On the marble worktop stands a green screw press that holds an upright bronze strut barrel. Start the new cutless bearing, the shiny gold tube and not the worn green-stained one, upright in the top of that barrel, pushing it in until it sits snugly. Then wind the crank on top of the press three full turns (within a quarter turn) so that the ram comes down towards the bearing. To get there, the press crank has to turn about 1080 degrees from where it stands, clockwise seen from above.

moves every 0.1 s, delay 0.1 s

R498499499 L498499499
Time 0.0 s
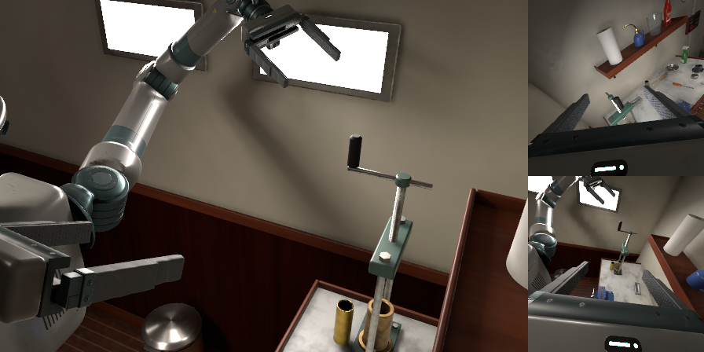C531 R460584353550548572584491447128e420623261 L523582496557539428418524448128e424614560

L497507498500499500500
L497520497499497501496
L498536495498495502500
R497499500 L499548493498494503496
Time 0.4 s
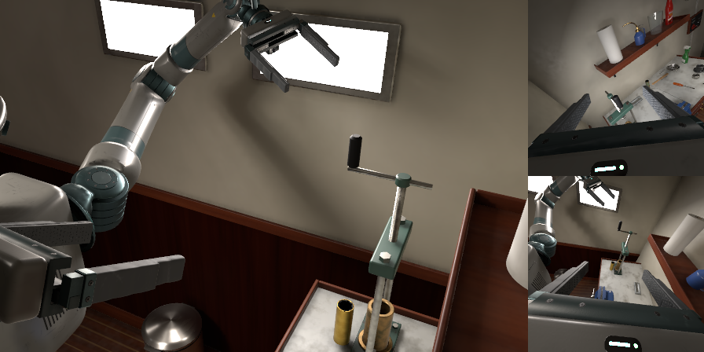C531 R461584353550549572584492447128e420623261 L523586495558539429419523446124e422615561

L501557492497494502500
L504560492497494501495
L507562493497495500500
L509562493498495500496
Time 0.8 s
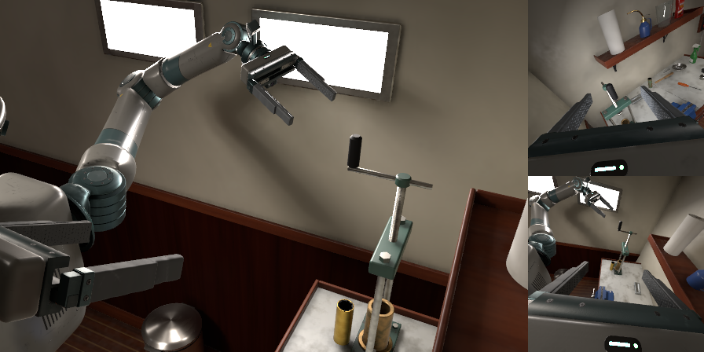C531 R460584354550549572584492447128e420623261 L524606493563537432423519439115e412621562

L509562493498496500500
L508562494498496500496
L506563494
L504563494499497501496
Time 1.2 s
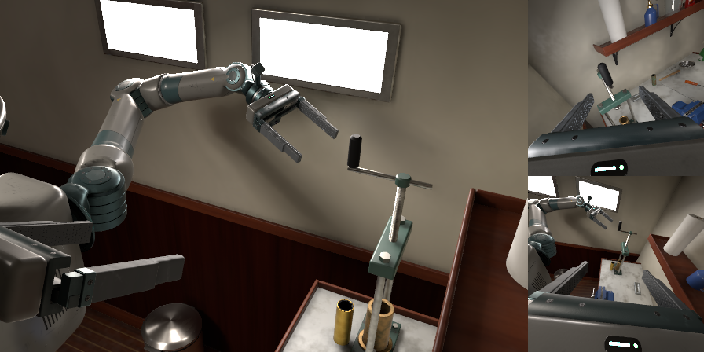C531 R460584353550549572584492447128e420623261 L528631490566535434426517435107e405627563

L502563493499497501500
L501563492498496502496
L501563492498496502500
L502562492497495502495
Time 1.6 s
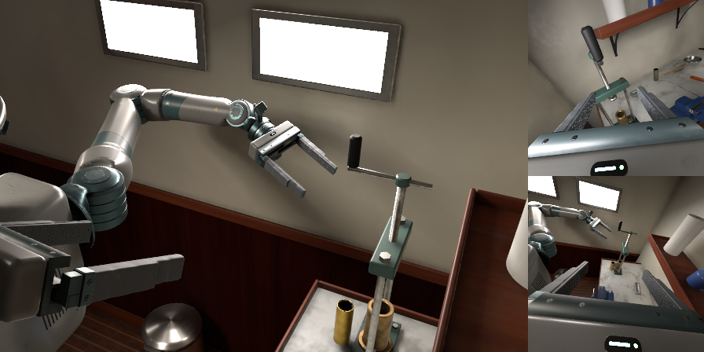C531 R460584354550549572584492447128e420623261 L530650488568534435428515432099e404630563

L503562493497493503500
L503563494496492503496
L503564496497491505500
L503564498497490506496
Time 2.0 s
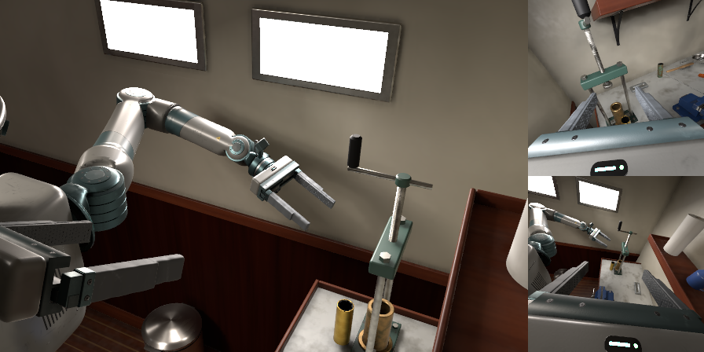C531 R460584354550549572584492447128e420623261 L531672486572533439433510426090e407632563

L503564497499490507500
L502565497500490508500
L501566496502491510500
L501567495503491511500
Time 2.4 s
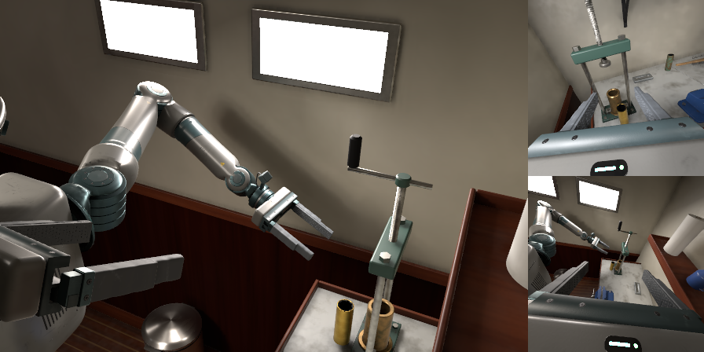C531 R460584354550549572584492447128e420623261 L533695485576538447442503419086e418629563

L500567494504491512500
L500568493506491513497
L501566493507492513500
L504563492507493512500
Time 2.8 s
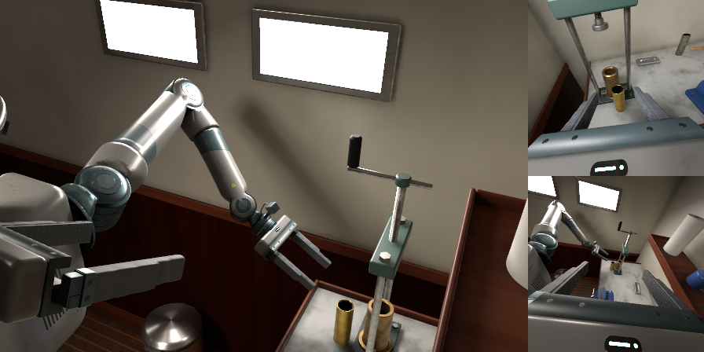C531 R461584353550549572584492447128e420623261 L534718482574551457450499413083e439625559

L507553491506495509500
L511539490504497506500
L510524491
hold
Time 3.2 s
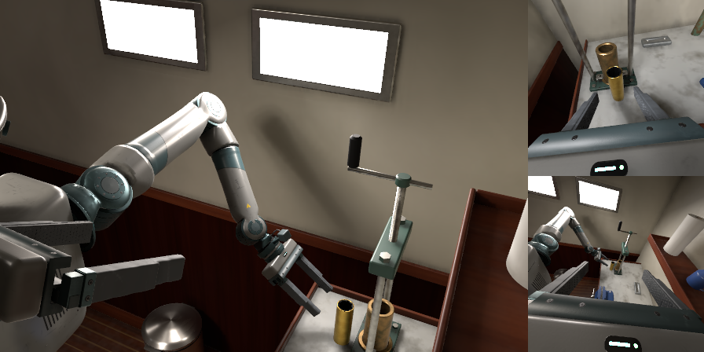C531 R461584354550549572584492447128e420623261 L538737479571561465455500411083e457635553

L501503498
hold
hold
hold
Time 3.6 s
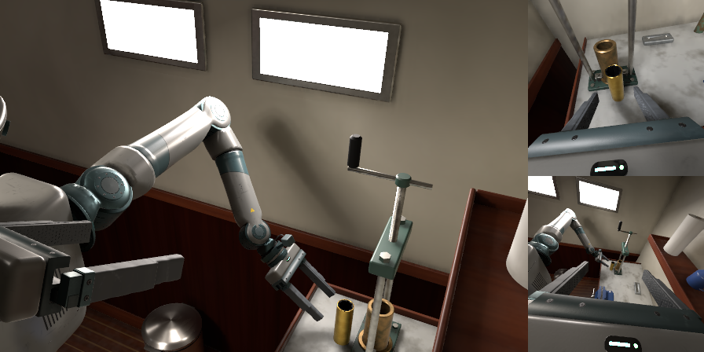C531 R460584354550549572584492447128e420623261 L538738479571562465455500410083e458636553

hold
hold
L498497499
hold
hold
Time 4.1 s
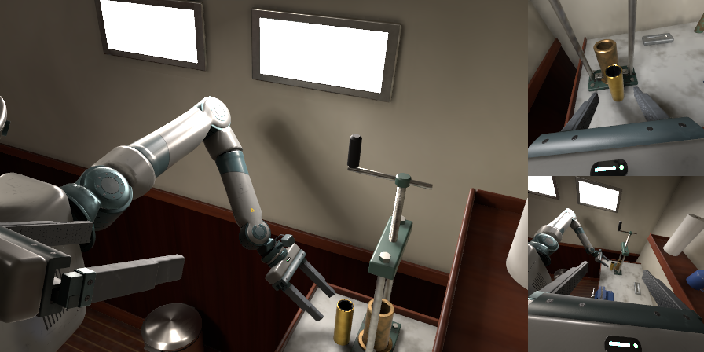C531 R460584354550549572584492447128e420623261 L538738479570562465455500411083e458636553

hold
L500500499
L506505496
L513511492
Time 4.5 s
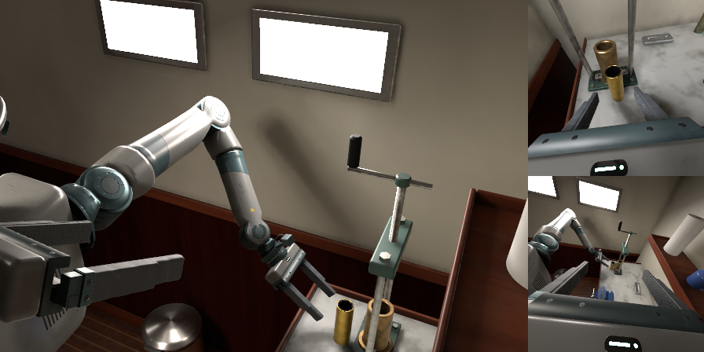C531 R460584354550549572584492447128e420623261 L538738478571562465455500410083e458636553

L521517487
L526522484501499500497
L529524484
L528524485501499500496
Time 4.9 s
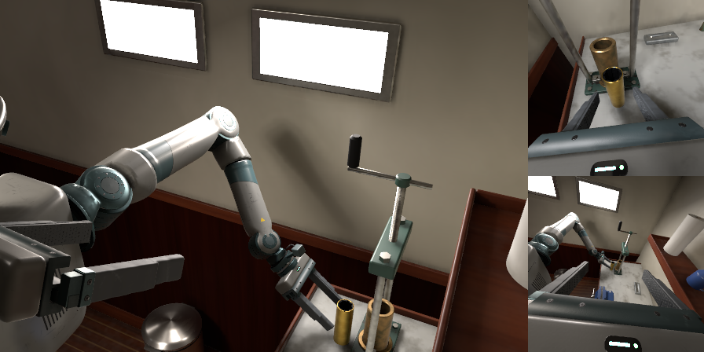C531 R460584354550549572584492447128e420623261 L547745474571562465456500410080e466644548

L523519487
L517514490
L510508494
hold
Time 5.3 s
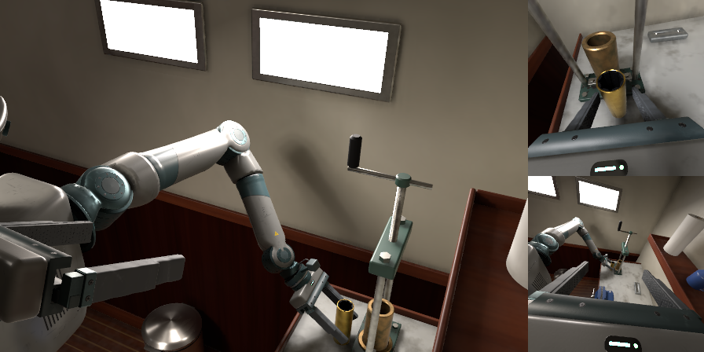C531 R461584354550549572584492447128e420623261 L554751470571562466456500410076e471650544

L500500499
L498499499500500500460
L498499500500500500460
L499499500500500500460
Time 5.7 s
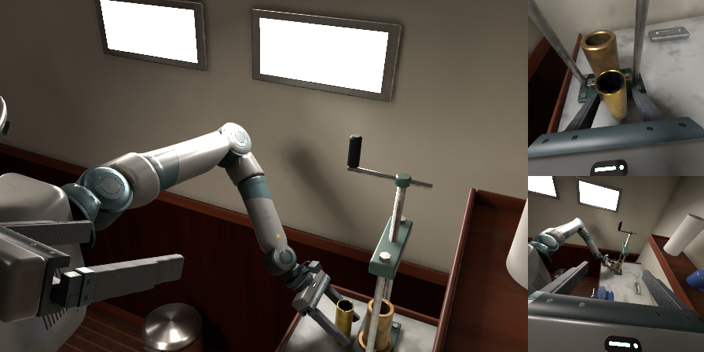C531 R460584354550549572584492447128e420623261 L555752470571562466456500410062e472651543

L499499500500500500460
L499498500500500499490
L499498500500500499490
L499498500500500500490
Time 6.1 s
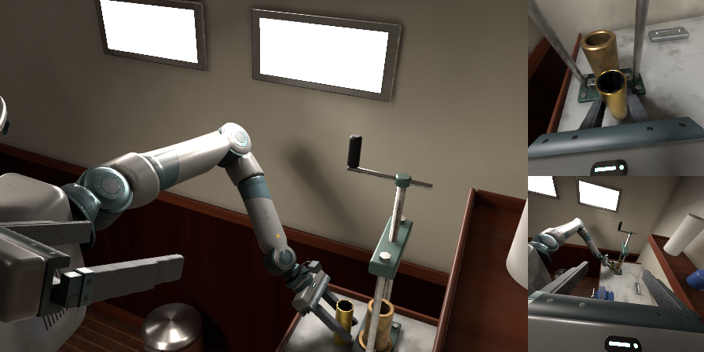C531 R460584353550549572584492447128e420623261 L555752470571562466456500410044e472651543

hold
hold
hold
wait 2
L496486501
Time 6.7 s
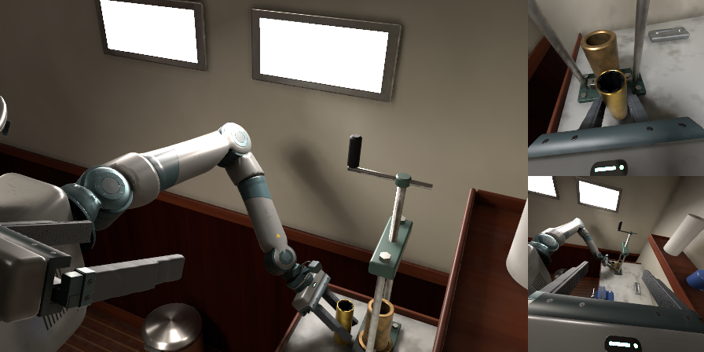C531 R460584354550549572584492447128e420623261 L555752470571562466456500410044e472651544

L492474504500498499500
L481464512500495499500
L469461518500490500500
L467459518500485500500
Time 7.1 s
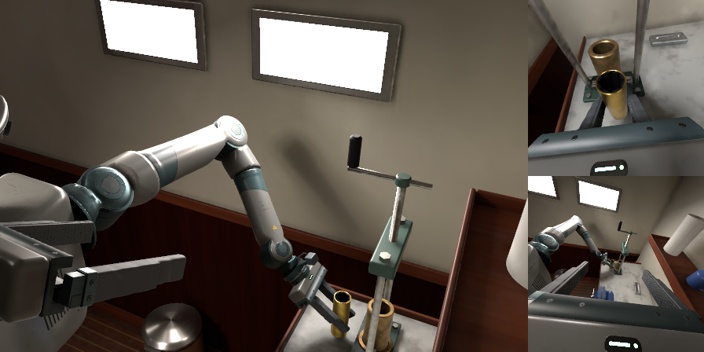C531 R461584354550549572584492447128e420623261 L552744472572562468460500409044e469647546

L474457512500482500500
L493454499500481500500
L511452486500481500500
L524453478500482500500
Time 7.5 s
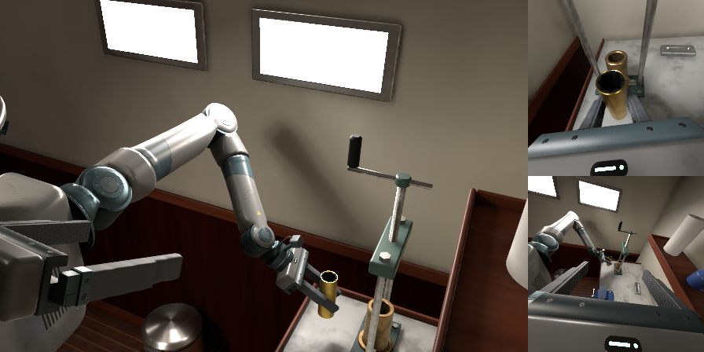C531 R460584354550549572584491447128e420623261 L545729476577562484479500402044e463640550

L528456475500484500500
L526463478500487500500e532512478
L520470483500490500500
L512480490500494499500
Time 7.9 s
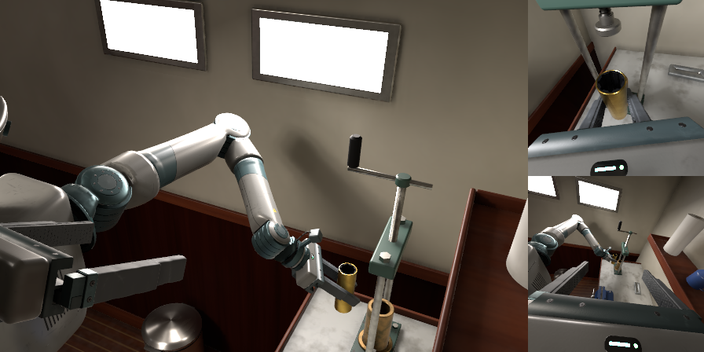C531 R461584353550549572584492447128e420623261 L555715468578563500499500400044e474645543

hold
hold
hold
hold
